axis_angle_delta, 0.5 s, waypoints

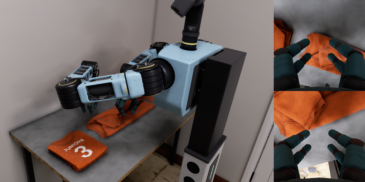R 308 41 103, -1 0 -100, -37 -93 1, 38, tips 18 -27 131, 19 27 131, -19 27 131, -19 -27 131. L 462 151 102, -1 1 -100, 41 -91 -1, 39, tips 18 28 131, 19 -27 131, -19 -27 131, -19 27 131. Base. Camera -325 861 747, 52 -73 -45, -79 -61 8

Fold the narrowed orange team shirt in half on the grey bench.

right position: -0.2 9.1 -3.0; rotation: 0.02 -0.01 1.00 21.3; gripper: 3.8; thumb: 0.0 0.1 0.0; index: 0.0 0.0 0.0; middle: 0.0 0.1 0.0; ring: 0.0 0.0 0.0
left position: 1.3 -0.5 -2.9; rotation: -0.01 -0.01 -1.00 24.1; gripper: 3.9; thumb: 0.0 0.1 -0.1; index: 0.0 0.0 0.1; middle: 0.0 0.0 0.0; ring: 0.0 0.0 0.0
base: 0.0 0.0 0.0
